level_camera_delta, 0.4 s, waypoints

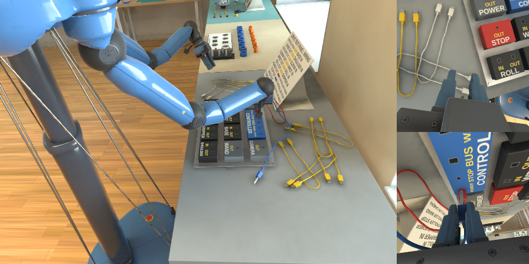R 213 689 1096, 4 75 66, -100 0 6, 15. L 11 627 1424, 42 87 -26, -49 -3 -87, 25. Base. Camera 807, -6 60 80, 100 9 0

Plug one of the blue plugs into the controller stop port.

R500512498500501500485 L499500500500500500500 B500500501
